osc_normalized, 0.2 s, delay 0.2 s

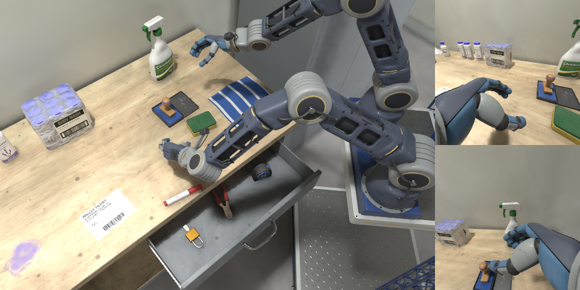R 815 -212 401, 66 47 -59, 56 -83 -3, 46, tips 12 10 104, 17 68 105, 4 68 105, -10 69 102. L 853 38 266, -1 -73 -68, -100 -1 2, 50, tips 12 -8 104, 20 -70 105, 6 -71 105, -8 -34 55. Camera 693 669 1240, 3 -55 -84, -100 -9 2

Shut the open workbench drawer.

[0.000, 0.000, 0.000, 0.000, 0.000, 0.000, -0.14, 0.000, 0.000, 0.000, 0.000, 0.000, 0.000, 0.000, 0.000, 0.000, 0.000, 0.000, 0.000, -0.181, 0.232, -0.082, -0.031, -0.017, 0.027, -0.25, 0.000, 0.000, 0.000, 0.000, 0.000, 0.000, 0.000, 0.000, 0.000, 0.000, 0.000, 0.000]
